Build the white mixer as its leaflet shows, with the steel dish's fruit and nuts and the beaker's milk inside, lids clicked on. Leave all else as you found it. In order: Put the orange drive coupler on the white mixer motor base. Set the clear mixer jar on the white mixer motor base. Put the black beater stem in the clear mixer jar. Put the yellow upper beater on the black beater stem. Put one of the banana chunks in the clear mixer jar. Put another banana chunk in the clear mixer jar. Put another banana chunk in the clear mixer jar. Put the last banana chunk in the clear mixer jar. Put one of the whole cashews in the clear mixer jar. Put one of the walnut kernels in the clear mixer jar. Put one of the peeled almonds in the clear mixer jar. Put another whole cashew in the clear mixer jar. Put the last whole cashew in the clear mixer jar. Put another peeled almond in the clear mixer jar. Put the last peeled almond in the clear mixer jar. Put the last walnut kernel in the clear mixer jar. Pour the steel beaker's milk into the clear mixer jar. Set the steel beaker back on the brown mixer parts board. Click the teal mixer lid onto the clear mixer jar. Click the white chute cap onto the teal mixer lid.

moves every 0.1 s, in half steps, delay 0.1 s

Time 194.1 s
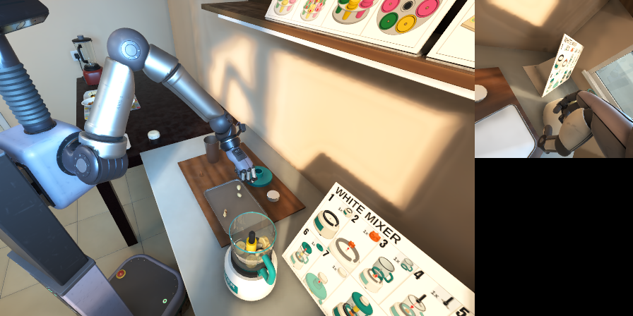C539 R506636392500600500568500427015t514520591i514558591m506537562r492534555e439537397

R485574581500454500500
R485578583500452500500
R485584585502452500500
R485586583502454500500
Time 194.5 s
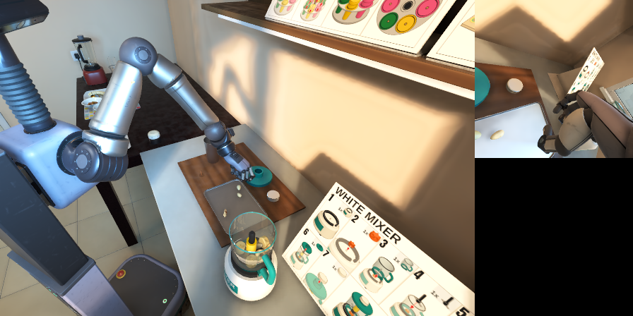C539 R504649405500600500585499447015t514520591i514558591m506537562r492534555e439546410

R484586577500460500500
R486582567500466500500
R488574553500474500500
R489564539502482500500
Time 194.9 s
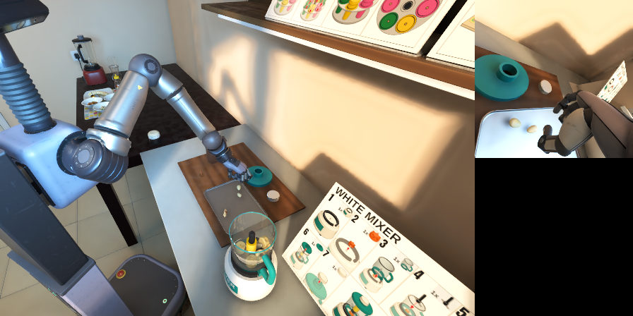C539 R503662416500600500594500465015t514520591i514558591m506537562r492534555e436557421

R492550523502490500500
R495538512
R498524504
R500512500
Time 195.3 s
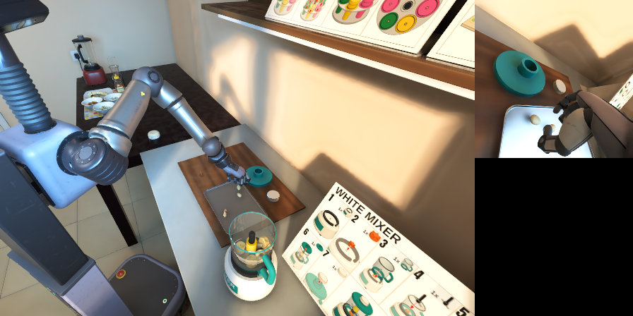C539 R502671420500600500596500470015t514520591i514558591m506537562r492534555e433569429

hold
hold
hold
R498508506500494500500
R497520510498488500500
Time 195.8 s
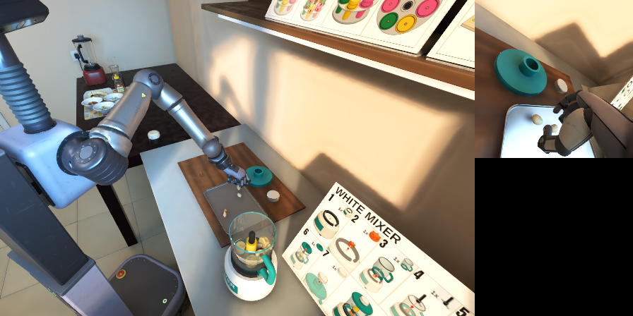C539 R502672420500600500596500470015t514520591i514558591m506537562r492534555e432570430

R497532514498484500500
R499538512500484500500e476562524
R499536508e482556519
R500530502500494498500e489544513
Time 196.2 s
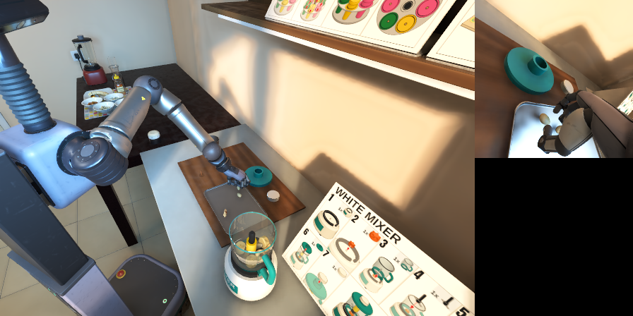C539 R502677422500600500598500478015t514520591i514558591m506537562r492534555e429579434

R498518500e493526507
Re496512504
hold
Ri499500501
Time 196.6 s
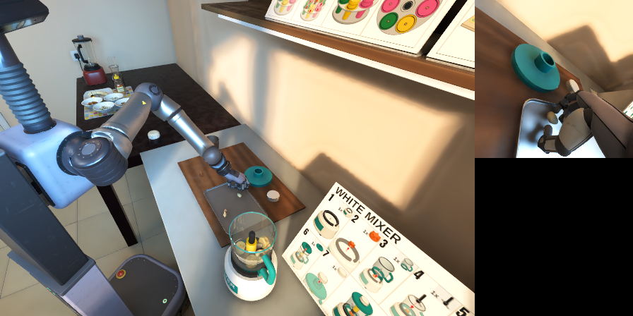C539 R502680422500600500598500480015t514521590i514558591m506537562r492534555e428582434

hold
Rt501499500
Rt501505500i500496501
R498502500500498500500
Ri501495500
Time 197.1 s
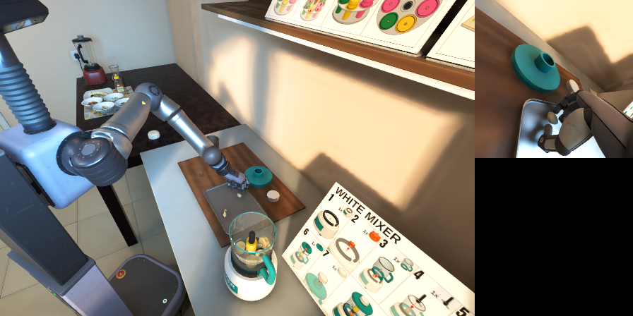C539 R502680422501600500598499480012t514522590i514556591m506537562r492534555e428582434

R498502500500496502500i500495500
R498502500500496502500
R498502500500496500500t500501500i500496501
R498502500500496500500t500499500i500499500
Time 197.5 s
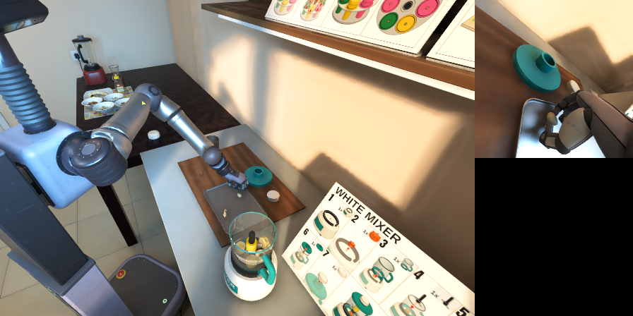C539 R502680422500600500598500482006t514525590i515551591m506537562r492534555e428583435

Rt500502499i500498499m500500498r500500499
Rt501504498i501496498m500500497r500500497
Rt501505498
Rt501506498i501494498m500500497
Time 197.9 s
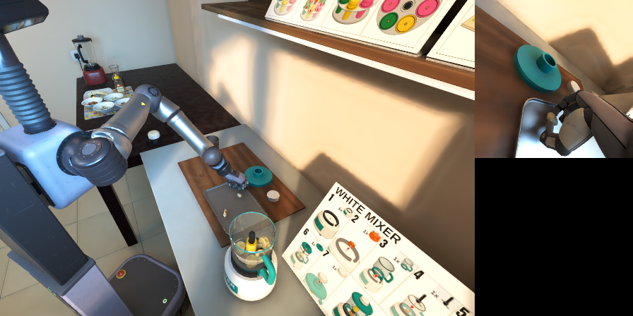C539 R502680422500600500599500483005t515526590i515550591m506537560r492534553e427584435

Rr500500498
R496498500m500500497r500500498
R496488498t500504499i500496499r500500498
R498474496m500500497r500500498
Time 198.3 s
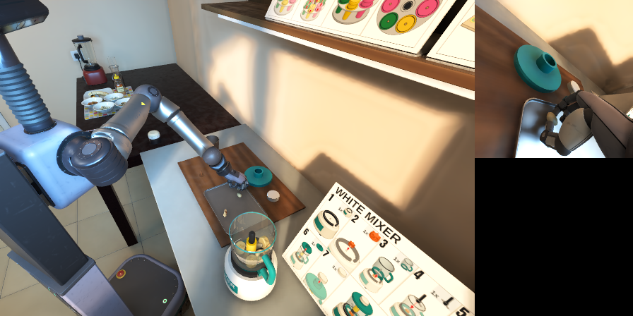C539 R502680422500600500599500484005t515526590i515550591m506537557r492534550e427583435

R501454488500506500500r500500498
R502438478500514500500i501496498m500500498r500501498
R503422462500526500500m500501498
R506412448500534500500t501503499
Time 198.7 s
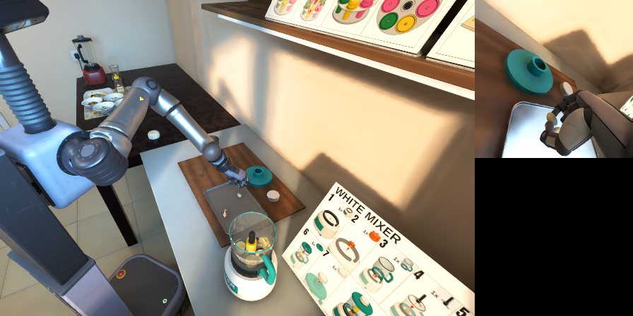C539 R503671419500600500597500477005t515526590i515550591m506537554r492535548e430572431

R507406438500540500500r500501499
R507404434500544500500
R505408434500546500500e545390393
R505412434500546502500t500503499m500500501e532410398
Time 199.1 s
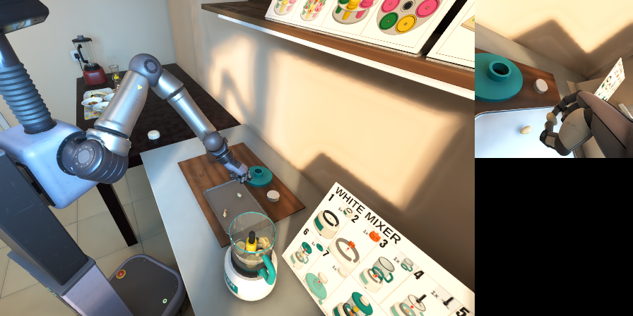C539 R504656409501600500589499454005t515526590i515550591m506538553r492536547e438552416

R505416436500546502500r500500501e522428407
R505420436500548502500e513440415
R505422436500548500500
R505426438500548500500
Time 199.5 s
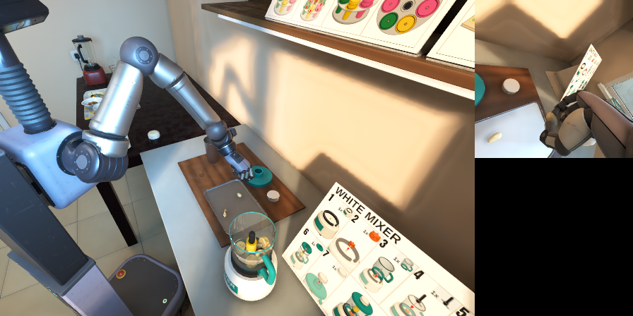C539 R506642398500600500573500432005t515526590i515550591m506538554r492536548e441540401

R505428436498548500500
R505432436500548502500
R508434432500548500500
R508438430500548500500
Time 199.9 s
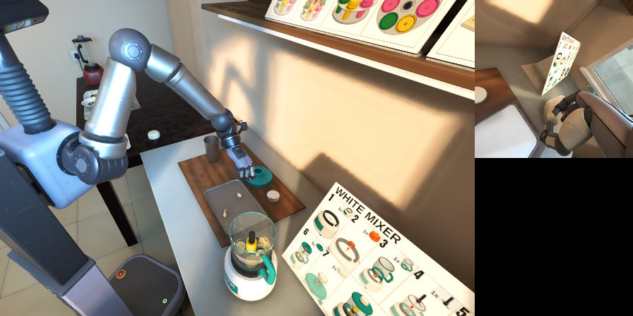C539 R507632389500600500555500417005t515526590i515550591m506538554r492536548e441536393

R508442426498548500500e501488466
R510446423498548500500e505492468
R511450419500546500500e508494471
R511456413500546500500
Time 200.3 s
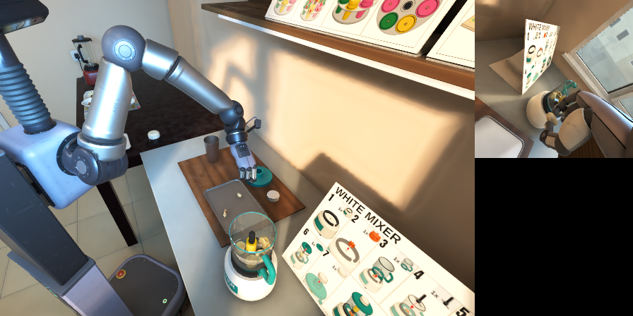C539 R509622375500600500527500404005t515526590i515550591m506538554r492536548e441533385

R512462407500546500500
R512472401500548500500
R513482395498548500500
R515490389498548500500e541516465
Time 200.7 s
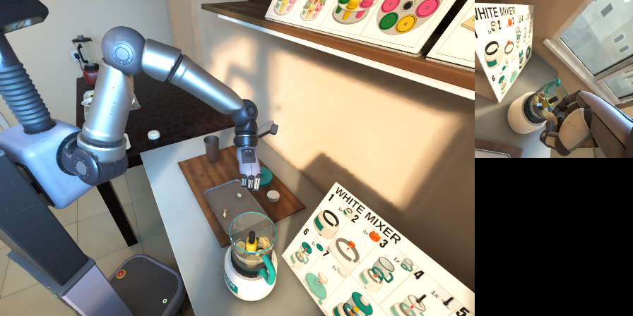C539 R511616358500600500500500400005t515526590i515550591m506538554r492536548e445533379

R516500383498546500500e547522464
R516508381500544500500e551526460
R513522395500534500500
R511536417500526500500
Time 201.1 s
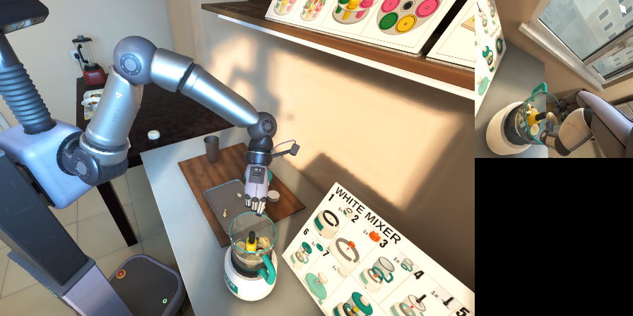C539 R514618339500600501475501403005t515526590i515550591m506538554r492536548e453537372

R504556450498514500500
R502572476
R498572494
R498562500
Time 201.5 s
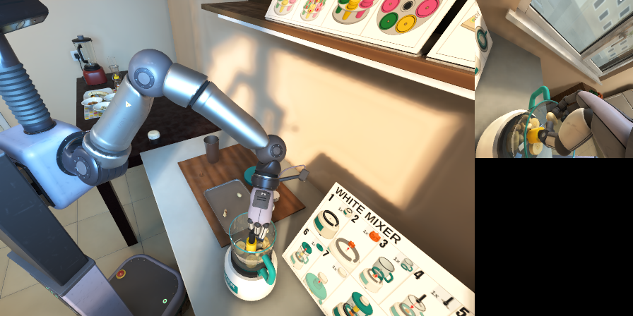C539 R515628333500600500469500405005t515526590i515550591m506538554r492536548e460542369

R498540502
hold
R498506502
hold
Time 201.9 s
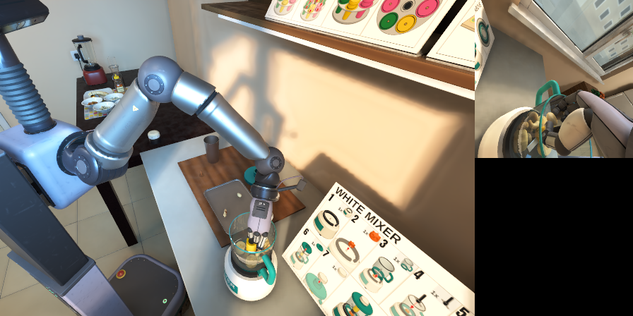C539 R515633333500600500469500405005t515526590i515550591m506538554r492536548e462544369

hold
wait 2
Rt500502499i500497498
R500492500t500501500i500499500
R498474500t500499500i500501500e492492505
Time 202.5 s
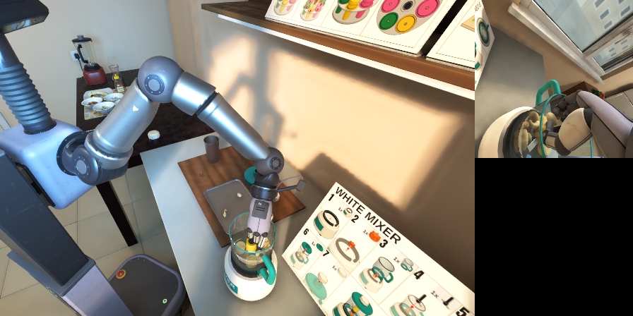C539 R515634333500600500469500405006t515526590i515550591m506538554r492536548e462544369

R498450500t500498500i500502500e480482504
R498420504500494498500t500497500i500503500e464470503
R499398508500488500500t500496500i500504500e452462498
R502394522500476500500t499496500i499506500m500499503r500499503e444460501
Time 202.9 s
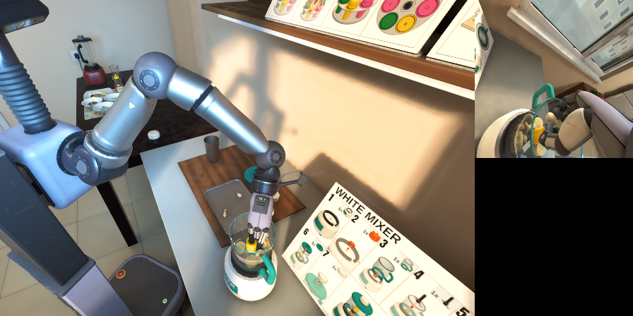C539 R515625333500600500471500404010t515523590i515553591m506538554r492536548e457540370

R505406539500466500500i499505500m500500505r500499504
R507432561500458500500m500500505r500499505
R510458575500454500500m500500505r500499504
R511482583500452500500r500499503
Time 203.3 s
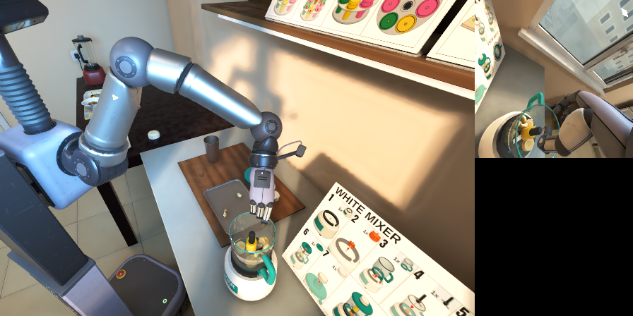C539 R516611339500600500490500401016t514520590i514558591m506537559r492534553e448534371

R513498583500452500500
R512510579500450500500m499500501e484494521
R510518575500452500500r500500501
R508522573500452500500
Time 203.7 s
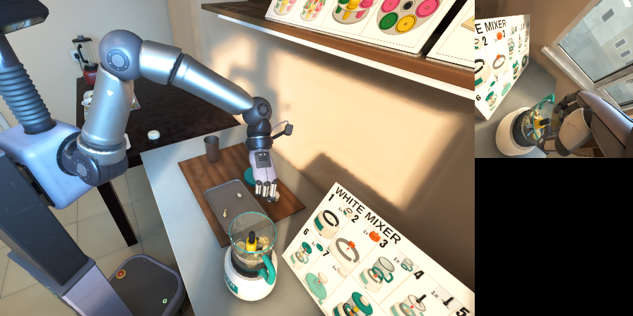C539 R518610351500600500514500401016t514520590i514558592m505537562r492533555e445533373

R506524571500452500500
R505528567500452500500
R503530564500450500500
R499532562500450498500
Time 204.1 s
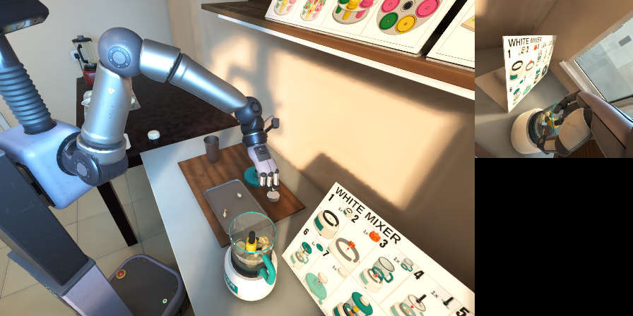C539 R520615364500600500544500410016t514520590i514559592m505537562r492533556e444533376

R497534560502452498500e495500514
R495536558502452500500
R493538556500452500500
R491540555500452500500
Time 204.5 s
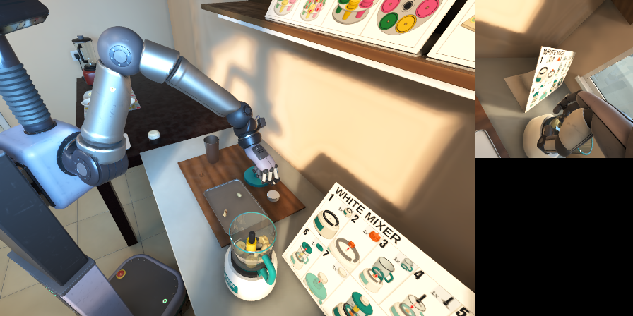C539 R520620373500600500565500424016t514520590i514559592m505537562r492533556e443533378

R488542553500452500500
R486544551500452500500
R486544549500452500500
R484546547500452500500e500514552
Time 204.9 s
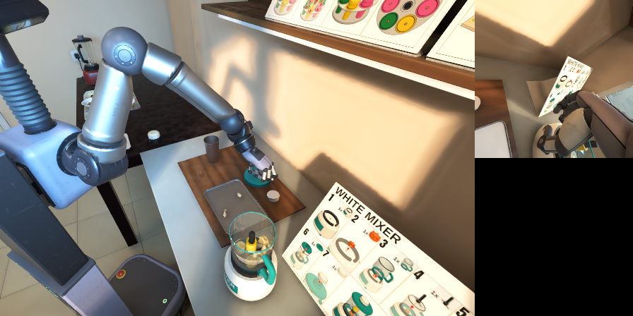C539 R518628383500600499585500447016t514520590i514559592m505537562r492533556e444534382

R482548547502452500500e494520572
R478552544502452498500e486534603
R476554544500452500500e475560638
R472558542500452502500e467586658
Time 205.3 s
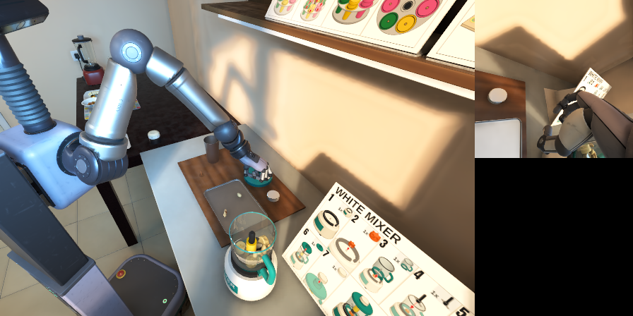C539 R516636390501600500596499473016t514520590i514559592m505537562r492533556e442539398

R470558544500450502500e470602650
R472558546502450500500
R474560544502450498500
R474566544502452498500
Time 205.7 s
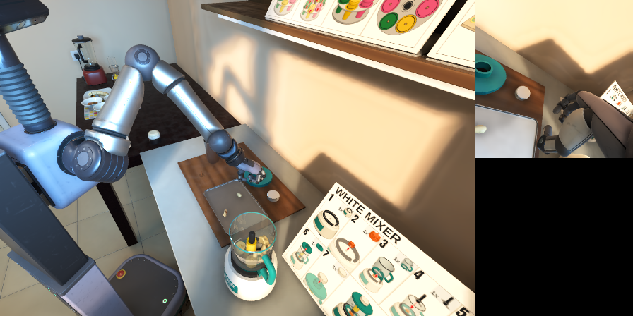C539 R511646397500600500600500500016t514520590i514559592m505537562r492533556e438555419

R472570544500452498500
R472574546500452500500
R472576544500456500500
R477574538500464500500
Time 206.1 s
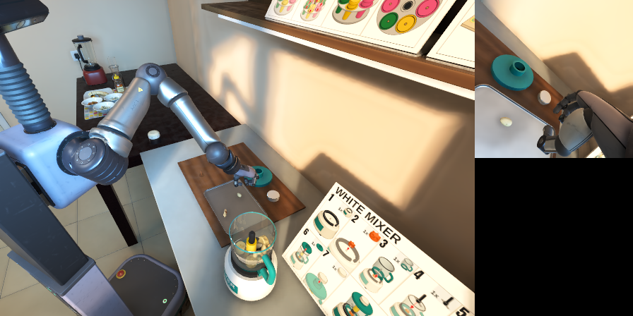C539 R507658405500600500596500528016t514520590i514559592m505537562r492533556e438569427

R480568528500472500500
R487554517
R491540507
R496524502
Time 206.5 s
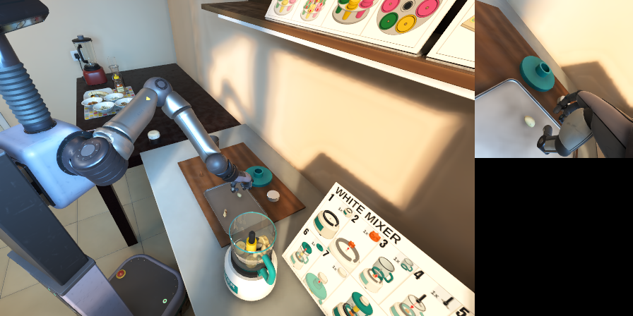C539 R505669409500600499591500542016t514520590i514559592m505537562r492533556e439578430

R498514500
hold
hold
hold
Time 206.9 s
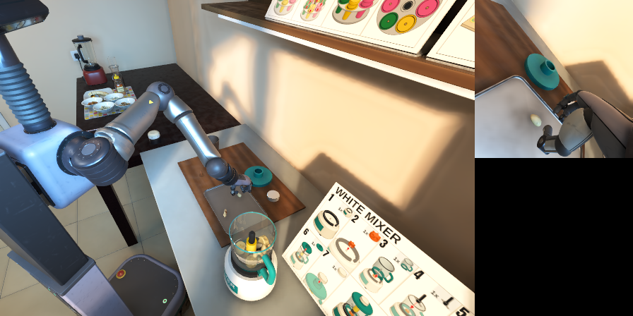C539 R505672409500600500591500542016t514520590i514559592m505537562r492533556e440580430

hold
hold
hold
R492508505500496500500
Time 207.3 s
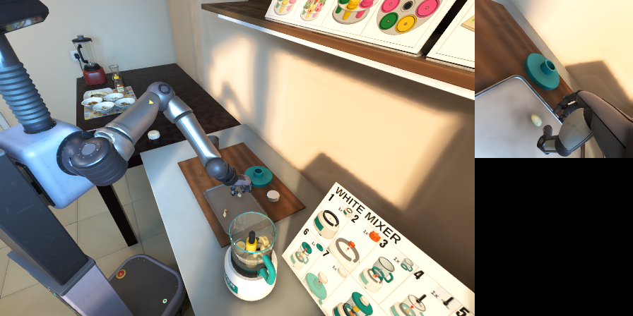C539 R505672409500600500591500542016t514520590i514559592m505537562r492533556e440580430

R487518509502492500500
R485530511502490500500
R489536509502490498500
R492536505
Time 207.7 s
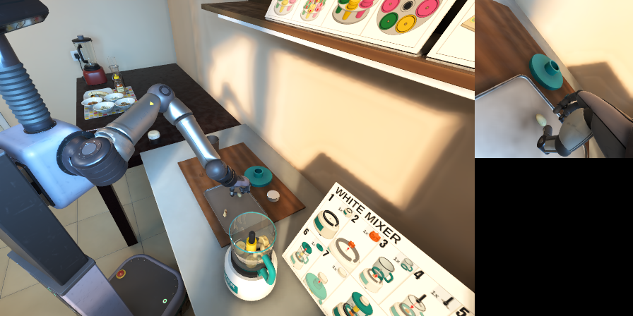C539 R503675411500600500589500546016t514520590i514559592m505537562r492533556e440584431

R496528504
R496518502
hold
hold
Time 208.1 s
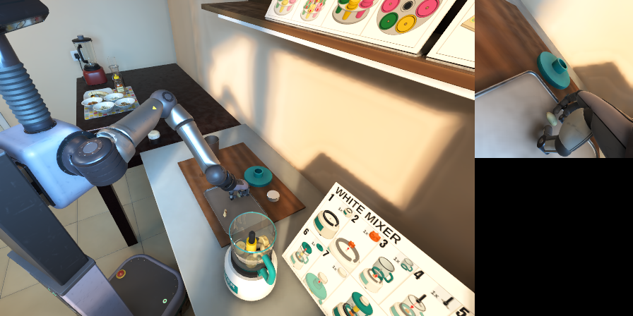C539 R503680411501600501588499548016t514520590i514558591m505537562r492533556e440587432

hold
R498502500498498500500t500504501i500496501
hold
R498502500498496500500t501504500i501496500
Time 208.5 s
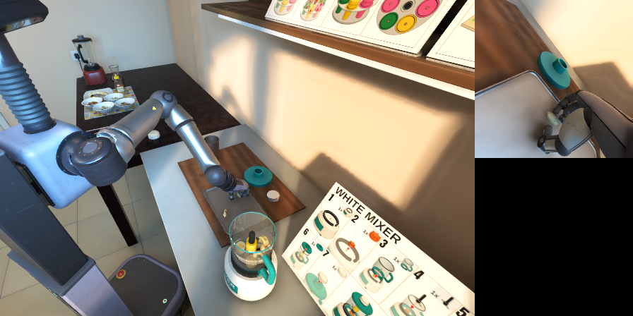C539 R503680411501600501588499548013t514521590i514557591m505537562r492533556e440588432

R498502500500496502500t501503500i501495500
R498502500500494502500
Rt500502500i500496501
Rt500502500i500496501
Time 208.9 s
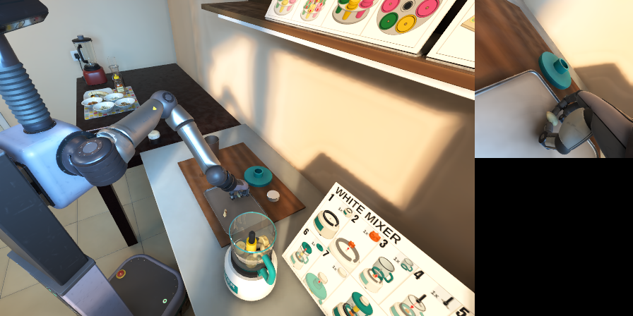C539 R503680411500600500586500550007t515525590i515552591m505537562r492533556e440588431

Rt500502500i500496501
Rt500499500i499500500
Rt500501499i500498499r500500499
Rt501504498i501496498m501500497r500500497
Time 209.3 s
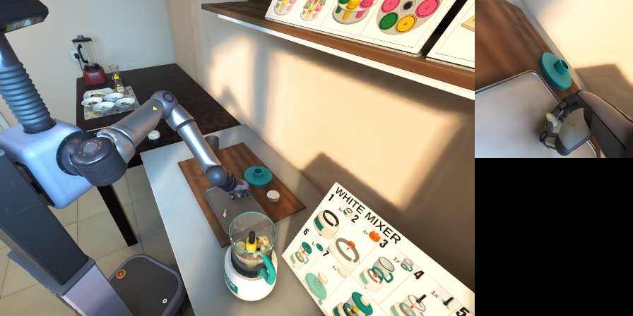C539 R503680411500600500586500551006t514525590i515550591m505537562r492533555e441588431

Rt501505498i501495498
R498492500i501496498
R498480500t500505499i500496499m500500497r500500498
R502460496500504498500t500504499r500500498
